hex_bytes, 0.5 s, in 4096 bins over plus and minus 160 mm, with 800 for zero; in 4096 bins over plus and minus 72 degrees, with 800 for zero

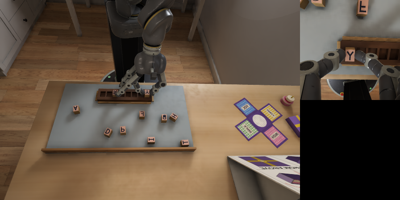R 29 552 407, -2 97 -23, -100 -3 -3, 16, tips 0 -21 175, 30 114 166, 0 19 178, -30 106 171. Camera 1406, 6 84 55, 100 -7 0

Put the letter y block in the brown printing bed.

800801800800800800D9D8007A580F80080080080087B81E800800800
